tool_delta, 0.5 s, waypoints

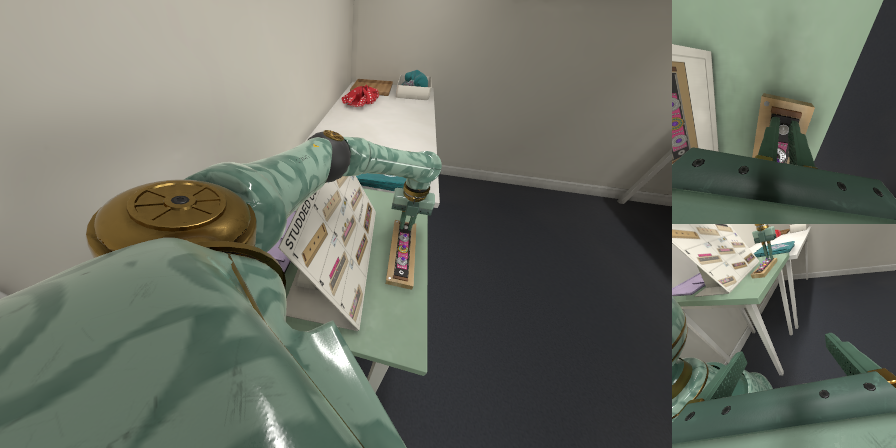R 288 500 -163, -4 42 91, 100 -3 6, 110. L 222 538 543, 1 100 0, 96 -1 -27, 14. Base. Head 60 45. Camera 571, 0 70 71, 100 0 0

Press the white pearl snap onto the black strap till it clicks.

R501501502500500500500 L501500507500500500486 B500500500
